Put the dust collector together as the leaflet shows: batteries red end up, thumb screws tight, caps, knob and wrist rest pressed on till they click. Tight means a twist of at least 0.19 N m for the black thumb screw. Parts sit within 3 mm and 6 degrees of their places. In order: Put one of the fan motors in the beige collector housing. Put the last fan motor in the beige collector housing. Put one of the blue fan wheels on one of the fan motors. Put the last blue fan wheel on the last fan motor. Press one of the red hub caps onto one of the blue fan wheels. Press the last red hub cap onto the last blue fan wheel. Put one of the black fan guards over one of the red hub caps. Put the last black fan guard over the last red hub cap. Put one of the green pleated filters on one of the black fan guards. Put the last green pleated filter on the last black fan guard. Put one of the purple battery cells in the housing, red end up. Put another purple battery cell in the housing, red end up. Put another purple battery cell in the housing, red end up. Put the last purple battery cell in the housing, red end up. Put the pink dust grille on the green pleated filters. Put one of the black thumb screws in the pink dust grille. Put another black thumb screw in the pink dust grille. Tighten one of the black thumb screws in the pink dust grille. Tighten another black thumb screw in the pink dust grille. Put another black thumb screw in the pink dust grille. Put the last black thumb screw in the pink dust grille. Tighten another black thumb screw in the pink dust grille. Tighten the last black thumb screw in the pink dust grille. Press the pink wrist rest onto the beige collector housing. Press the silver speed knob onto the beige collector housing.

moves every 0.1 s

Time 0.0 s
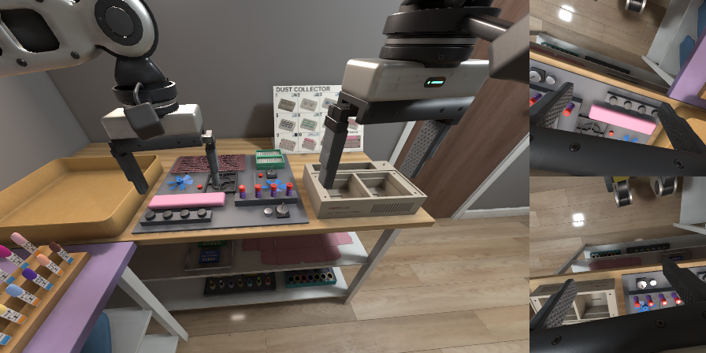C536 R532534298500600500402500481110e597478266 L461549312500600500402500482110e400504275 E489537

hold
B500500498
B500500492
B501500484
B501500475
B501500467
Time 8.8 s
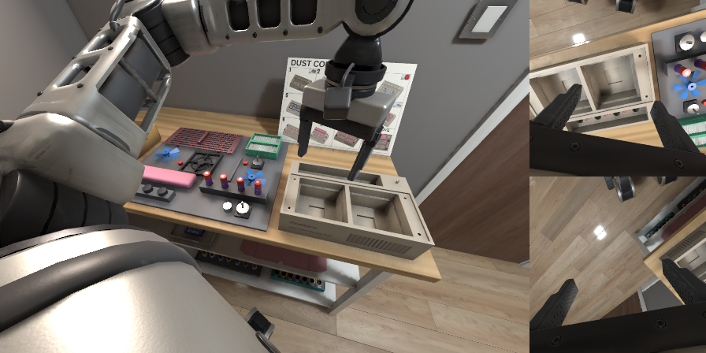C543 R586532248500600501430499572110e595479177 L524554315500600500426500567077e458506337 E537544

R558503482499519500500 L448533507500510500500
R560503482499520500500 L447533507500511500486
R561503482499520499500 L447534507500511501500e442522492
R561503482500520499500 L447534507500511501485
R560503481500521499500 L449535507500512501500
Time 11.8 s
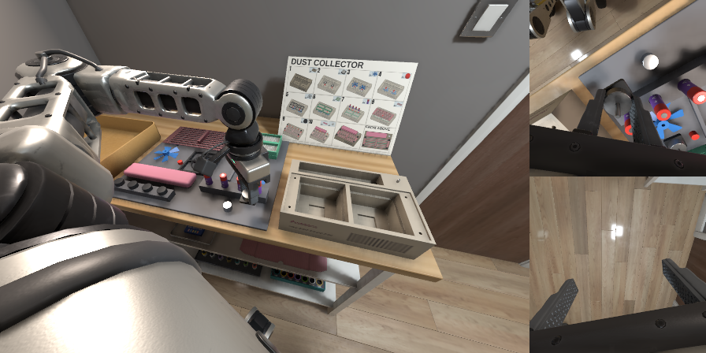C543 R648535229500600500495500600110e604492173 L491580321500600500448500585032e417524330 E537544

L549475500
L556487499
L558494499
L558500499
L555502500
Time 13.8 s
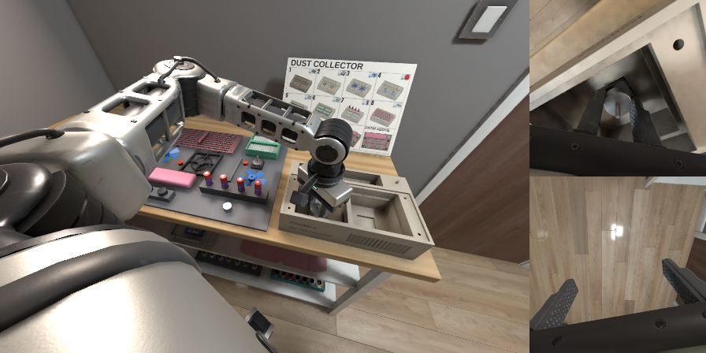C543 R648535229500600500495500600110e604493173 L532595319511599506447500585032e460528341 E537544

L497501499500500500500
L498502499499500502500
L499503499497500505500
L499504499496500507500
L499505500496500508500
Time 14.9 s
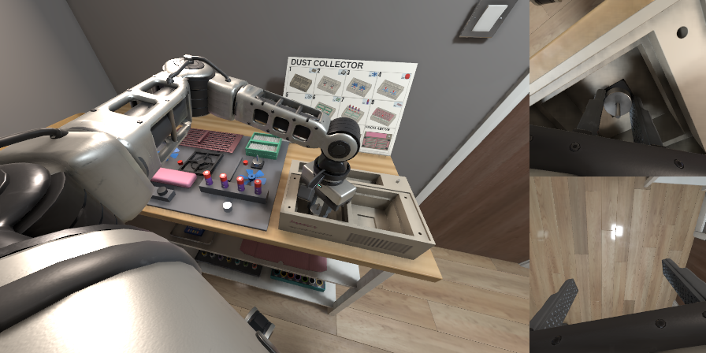C543 R648535229500600500495500600110e604492173 L532597319500600500447500585032e464527340 E537544

hold
hold
hold
L500498500
L500488500
L500474500
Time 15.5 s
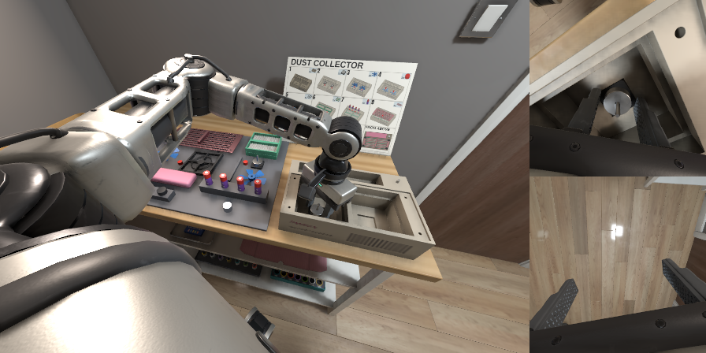C543 R648535229500600500495500600110e603492173 L532595319499600500447500585044e464526340 E537544

L500459500
L500450501
L499451502
L496459505e492479498
L488476514500498500500
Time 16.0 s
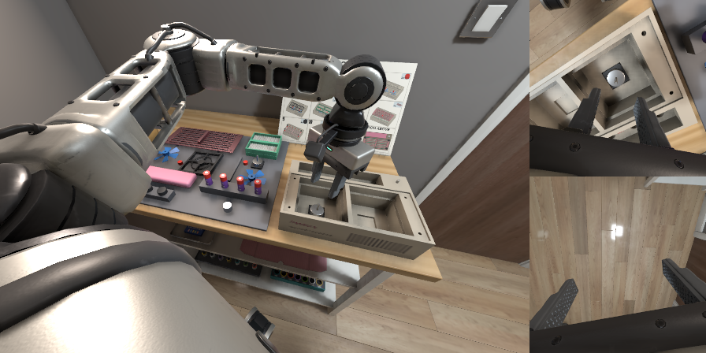C543 R648535229500600500495500600110e603493173 L531572320500600500447500585044e461516339 E537544

L480492525500496500500
L470505536499494500500
L464509544500493500500
L461511548500493500500
L461511548500492500500e462506494
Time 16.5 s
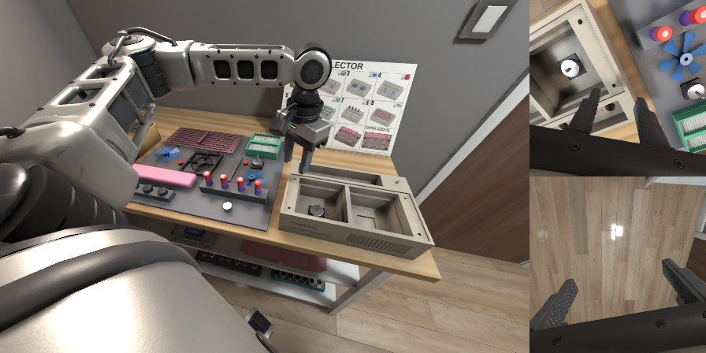C543 R648535229500600500495500600110e604493173 L516573340500600500439500579044e443520339 E537544

L461511548500492501500
L462511548501492501500
L463514546501493500500
L466518541500493500500
L476522528
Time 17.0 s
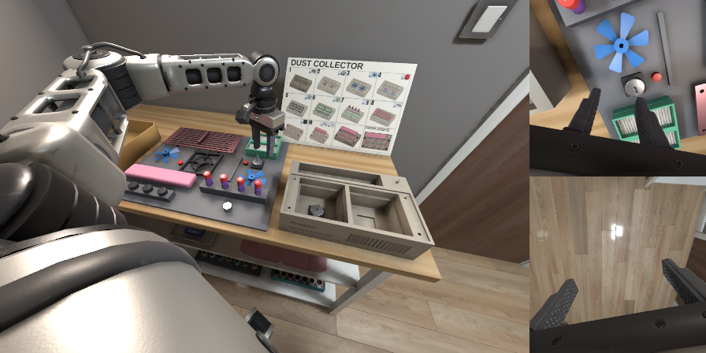C543 R648535229500600500495500600110e604493173 L496580364500600499428501570044e429524336 E537544

L488523515
L496515505
L499505502
L500500500
hold
hold
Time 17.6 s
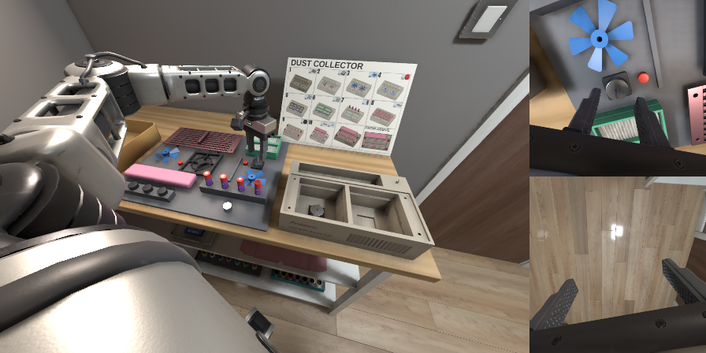C543 R648535229500600500495500600110e604493173 L492587368500600500428500569044e428526335 E537544

hold
hold
L501499500
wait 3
L500512499
L500523499
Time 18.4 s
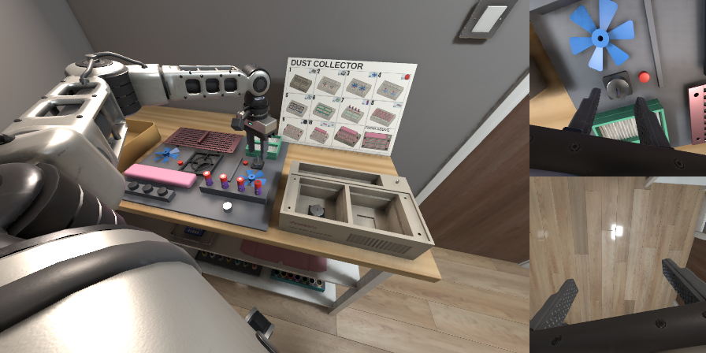C543 R648535229500600500495500600110e604493173 L493588368500600500428500569044e429527336 E537544

L500525499e501504500
L500519500501499500494
L500510500
L499504500500500500500
hold
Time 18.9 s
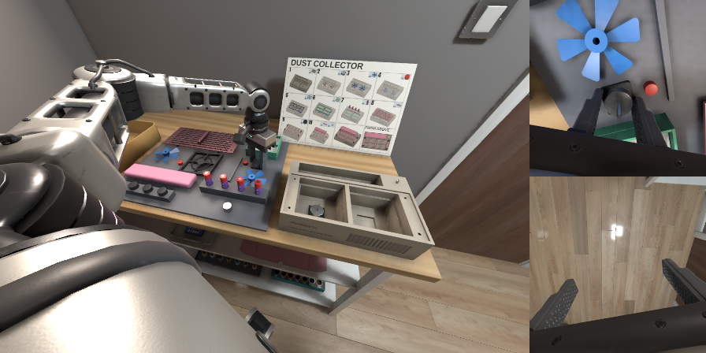C543 R648535229500600500495500600110e604493173 L493596368500600500427500568038e429528336 E537544

L500500500500500500484
hold
L500498500
L501488500
L504475498
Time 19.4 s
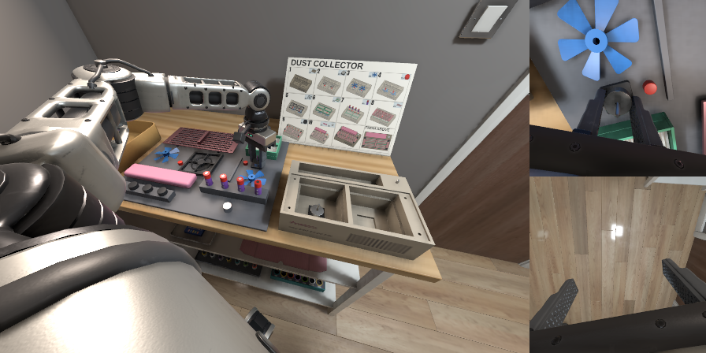C543 R648535229500600500495500600110e604493173 L493594368500600500427500568032e429528336 E537544

L513466490
L523463481
L534469472
L542477467e527487507
L546485464e533487507
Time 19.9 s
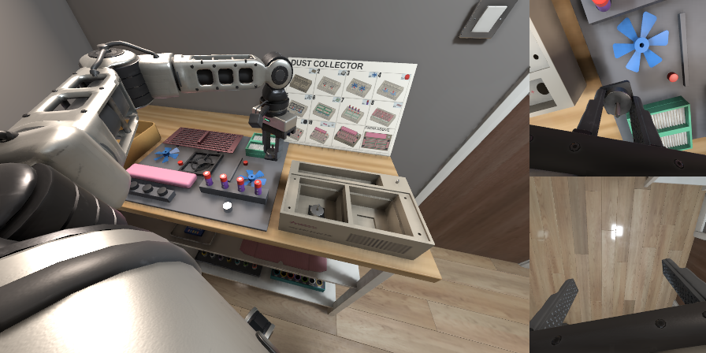C543 R648535229500600500495500600110e604493173 L506578357500600501427499568032e437522338 E537544

L546489463
L546494462
L547496462499501499500
L547499462
L547501463e547496497
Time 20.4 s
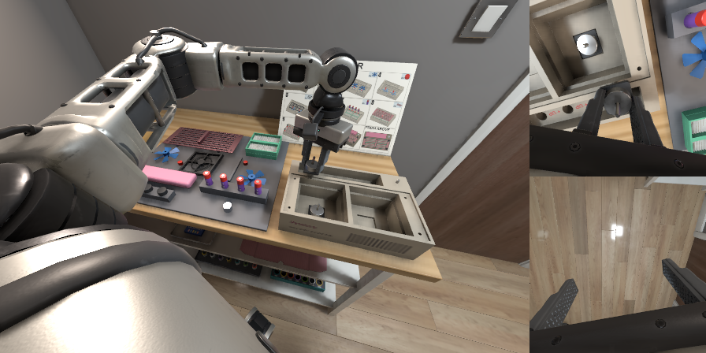C543 R648535229500600500495500600110e604493173 L531575337500600500428500569032e459519340 E537544

L547502463e550495493
L547502463e550496489
L546502463
L543502465
L534502472
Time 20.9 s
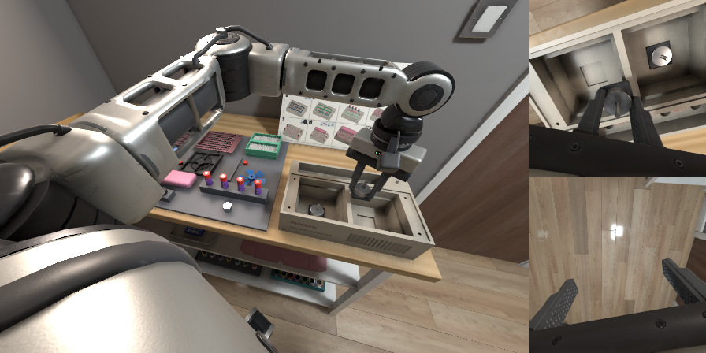C543 R648535229500600500495500600110e604493173 L555576317500600500428500569032e485518334 E537544

L524501480
L513500490
hold
hold
hold
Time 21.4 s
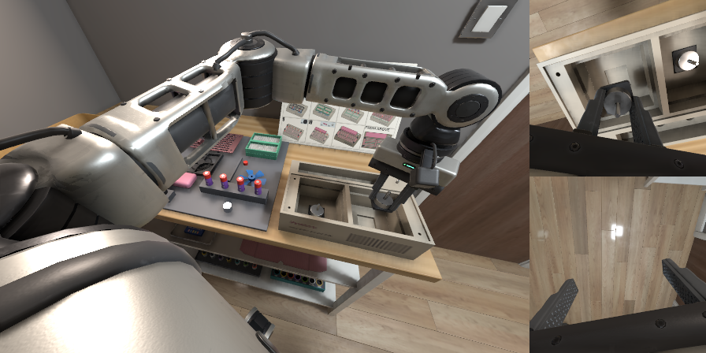C543 R648535229500600500495500600110e604493173 L562576312500600500428500569032e492519330 E537544

hold
L500509500501500499500
L500519500502500497500
L500529500503499496500e495511504
L500533500503499495500e495512504
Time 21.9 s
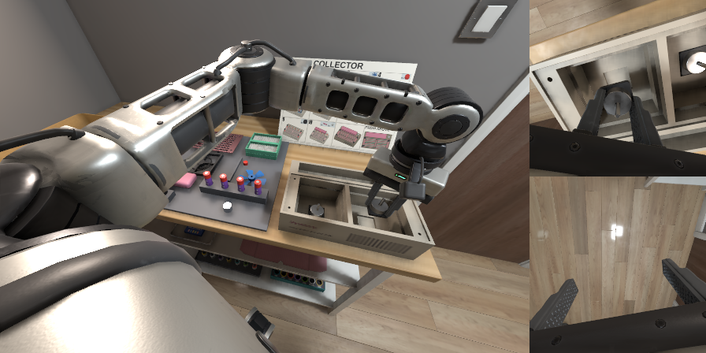C543 R648535229500600500495500600110e604493173 L562583312504600502427501569032e491522331 E537544

L500530500503499495500e496510503
L500524500502499496500
L501515500502500497500
L500508500501500498500
L498504499
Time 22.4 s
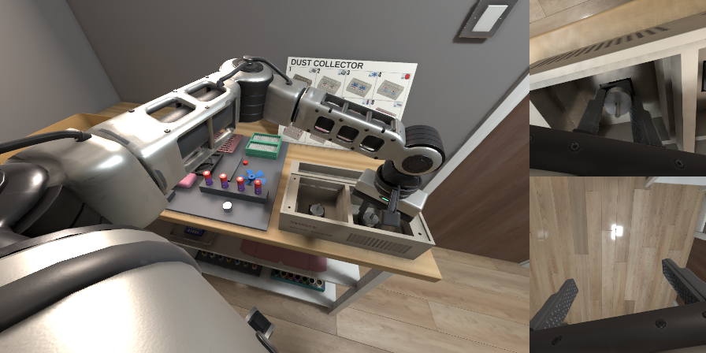C543 R648535229500600500495500600110e604493173 L562594312510599506427503568032e490526332 E537544

L497502499
L498502499499500502500
L499503499497500505500
L500504499496500507500
L500504500496500507500
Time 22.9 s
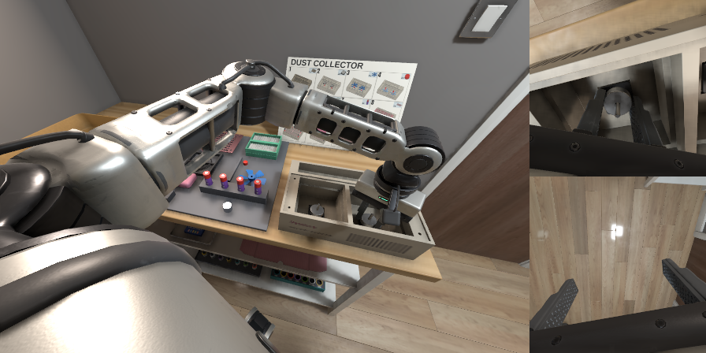C543 R648535229500600500495500600110e603493173 L562596312505600503427502568032e491527332 E537544

L500503500497500505500
L501502500498500503500
hold
hold
L500500500
hold
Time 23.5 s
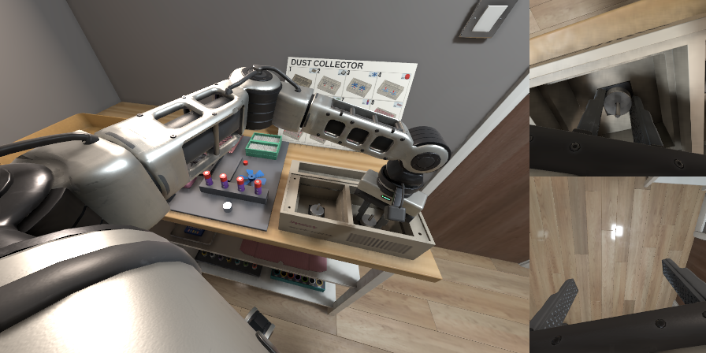C543 R648535229500600500495500600110e604493173 L562597312500600500427500568032e494528330 E537544

L500500500500500500512
hold
hold
hold
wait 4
L500498500
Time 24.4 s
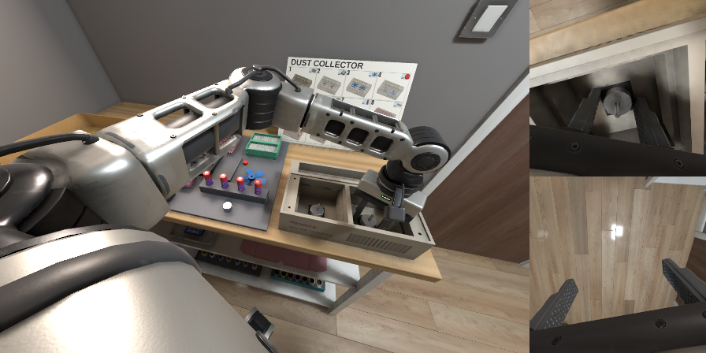C543 R648535229500600500495500600110e604493173 L562597312500600500427500568044e494528330 E537544

L500487500
L500473500
L500458500
L499451500e497472499
L494456503e492474501
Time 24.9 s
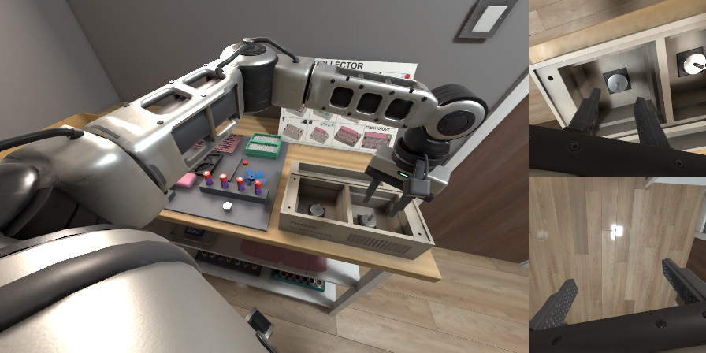C543 R648535229500600500495500600110e604493173 L562578312500600500427500568044e492520330 E537544

L486468507500500500497e486483505
L471484516500500501497
L458494523
L448500528
L445502529
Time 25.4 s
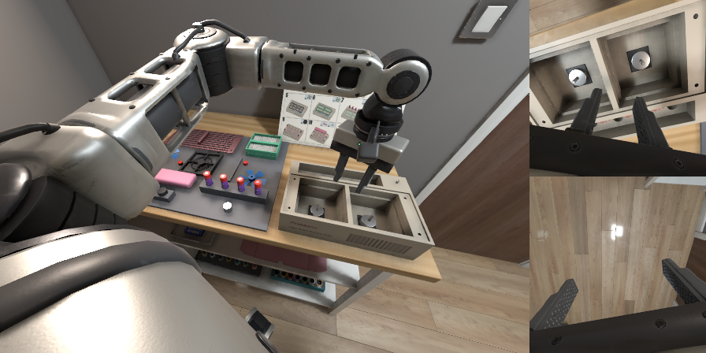C543 R648535229500600500495500600110e604493173 L542572322500600501427500568041e475516337 E537544

L444503530e440502510
L443505530500501500497e439504505
L443507529e440506500
L444510529e442508495
L445513529
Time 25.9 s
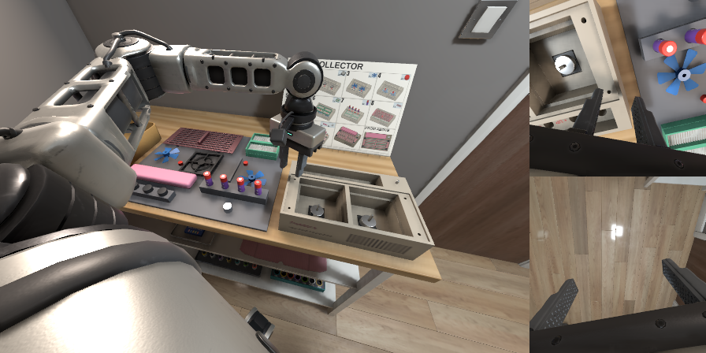C543 R648535229500600500495500600110e604493173 L512576338501600500427500569038e443519339 E537544

L446516529500500501497
L448522528
L453526525
L466528517
L482526510
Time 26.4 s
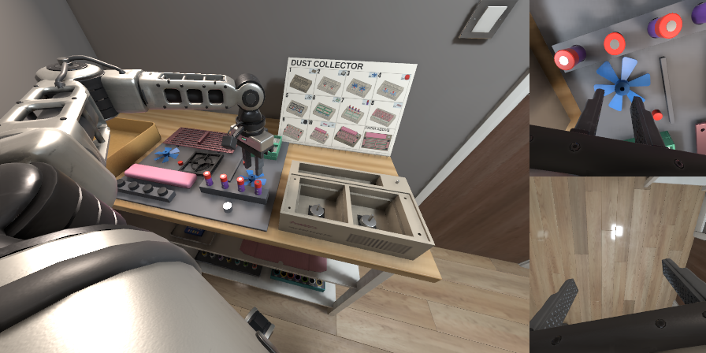C543 R648535229500600500495500600110e604493173 L489589350500600500428500569035e420526332 E537544

L493517504
hold
L500500500
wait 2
L501504498
L501508497
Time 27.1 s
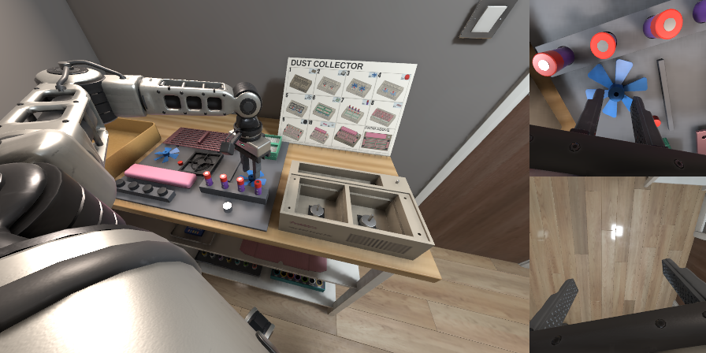C543 R648535229500600500495500600110e604493173 L488592351500600501427500569035e419528331 E537544

L500511498
L500510499499501500491
hold
L500502500500500500484
hold
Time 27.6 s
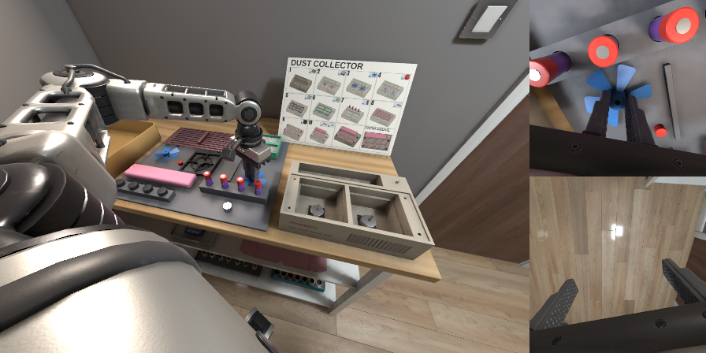C543 R648535229500600500495500600110e604493173 L488596350500600500428500569020e420529331 E537544

L500498500
L500488500
L501475500e499491499
L503461498e499487499
L507454495e503486501
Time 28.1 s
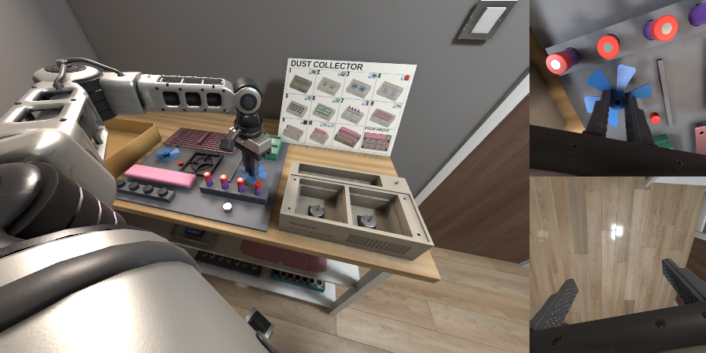C543 R648536229500600500495500600110e604493173 L489586350500600500428500569020e419526331 E537544

L516462488
L526475482
L537490475
L545499469
L548503466e546493514
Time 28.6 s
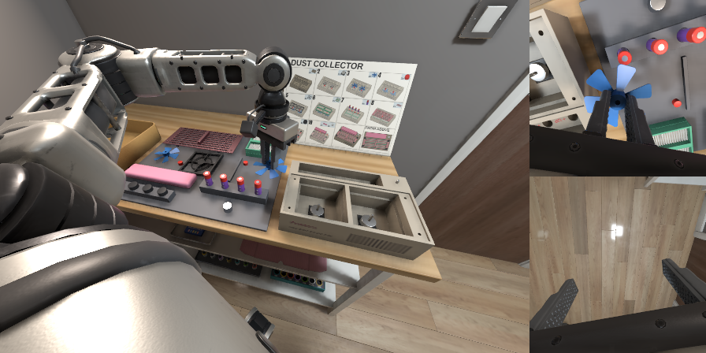C543 R648535229500600500495500600110e604493173 L504575339499600500428499569020e433521337 E537544

L549503465e550492511
L549503466e553492507
L546503468
L538502474500501499500
L527502481
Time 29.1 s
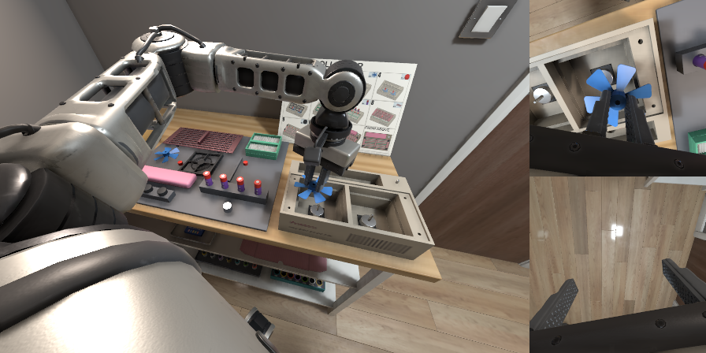C543 R648535229500600500495500600110e603493173 L528576322499600500428499570020e459518340 E537544

L514501490
L505500497
hold
hold
hold
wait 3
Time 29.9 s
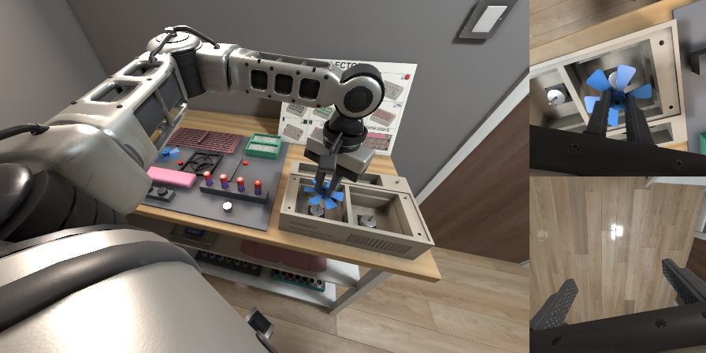C543 R648535229500600500495500600110e604493173 L532576319500600500428500570020e463518340 E537544

L499512500
L499524500
L499524500
L500517500
L500513500
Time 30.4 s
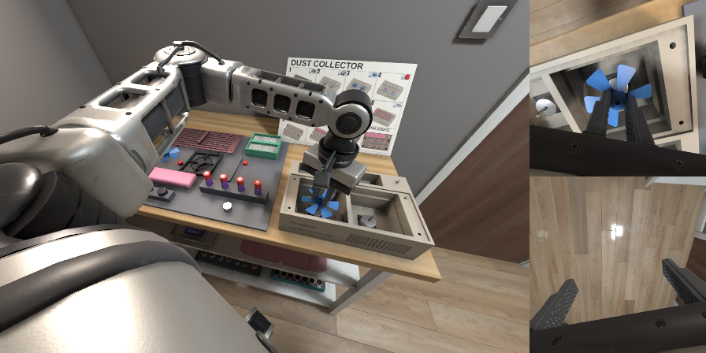C543 R648535229500600500495500600110e604493173 L532586319500600500428500570020e463522340 E537544

L500513500
L500514501
L500515500
L500510500
L500504500
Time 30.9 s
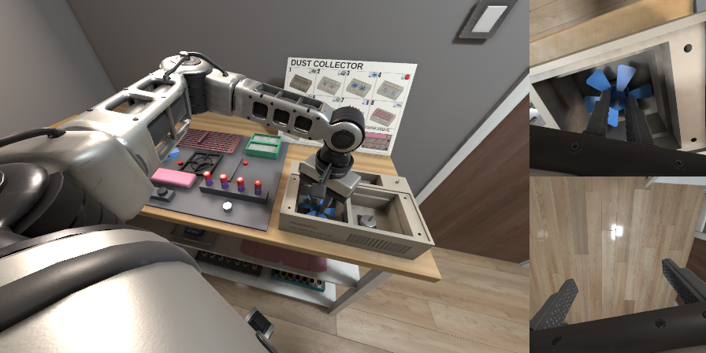C543 R648535229500600500495500600110e604493173 L532592320500600500428500570020e464526340 E537544

hold
hold
L500500500500500500512
hold
hold
hold
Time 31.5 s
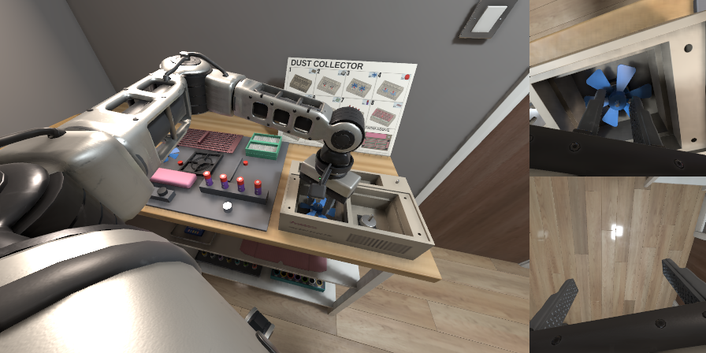C543 R648535229500600500495500600110e604493173 L532592320500600500428500570032e464526340 E537544

L500493500e499494500
L500481500e500487499
L500466500
L500455500
L496457502
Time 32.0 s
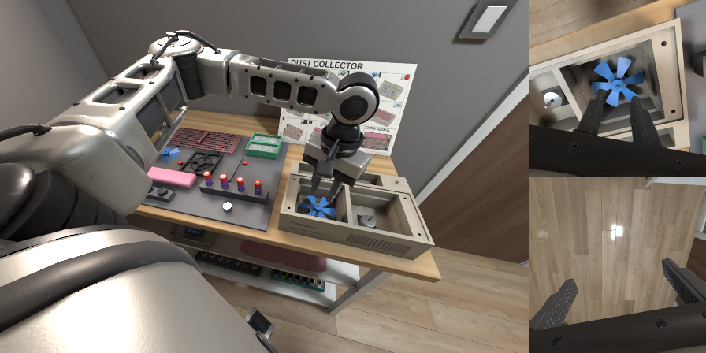C543 R648535229500600500495500600110e604493173 L532577320500600500428500570032e463519340 E537544

L487470507
L474486514
L460498521
L450504526e445506496
L446507528e441507491
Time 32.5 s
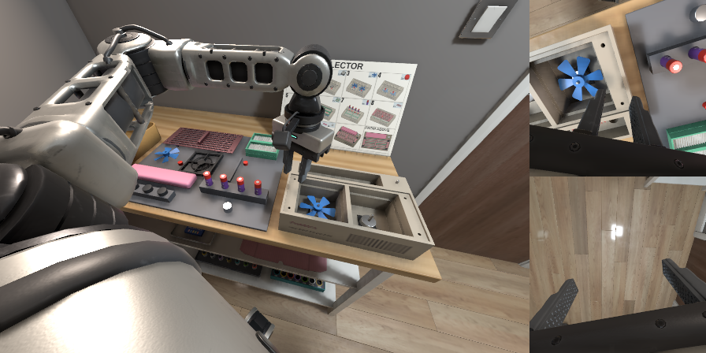C543 R648535229500600500495500600110e604493173 L513572330501600500428500570032e444518339 E537544

L445507529e442508486
L444507529
L444506529
L444506529
L444507529500499501500
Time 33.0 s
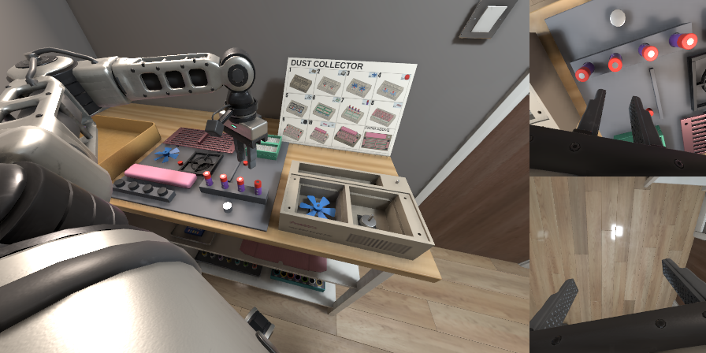C543 R648535229500600500495500600110e604493173 L483576345501600500428500570032e415524329 E537544

L445507529
L445507529500500501503
L444506529
L444506529
L444506529
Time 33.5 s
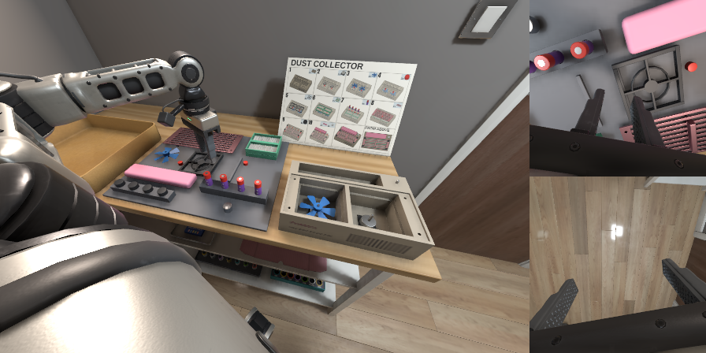C543 R648535229500600500495500600110e604493173 L454579360500600499428501570035e399529315 E537544

L445507529
L445507529
L445507530
L444506530
L447508528
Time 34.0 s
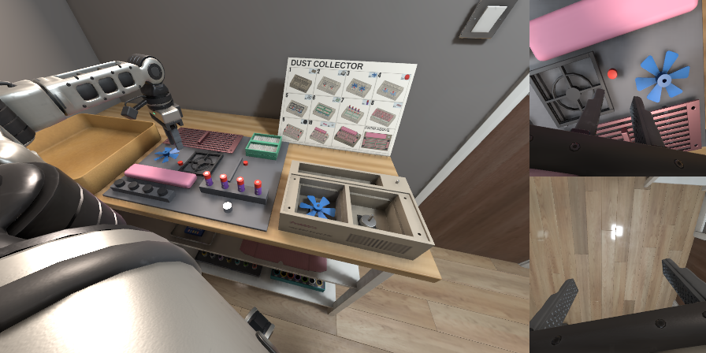C543 R648535229500600500495500600110e604493173 L424583376500600499428501569035e395530310 E537544

L451511526
L462516521
L478521513
L492519506
L498510502
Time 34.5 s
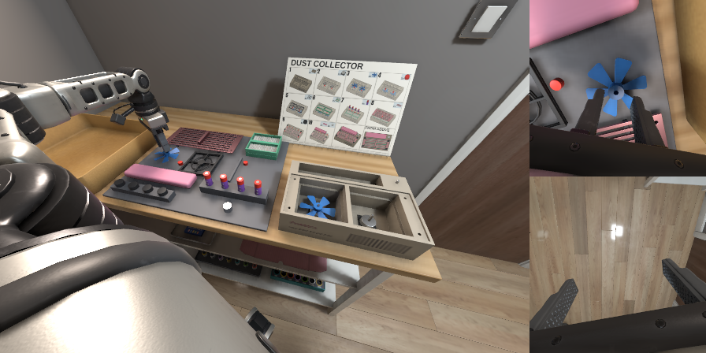C543 R648535229500600500495500600110e604493173 L410591383500600499428500570035e397530312 E537544

L500502501501499500500
hold
hold
L501504498
L500508496
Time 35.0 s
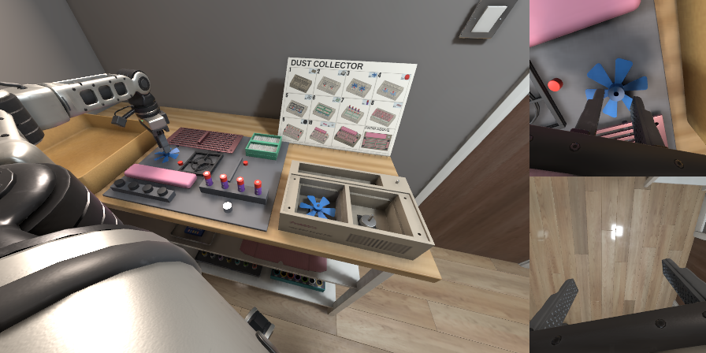C543 R648535229500600500495500600110e604493173 L410593383500600500428500569035e397530312 E537544

L500511496
L500510498500500500491
L500506500
L500502501500500500484
hold
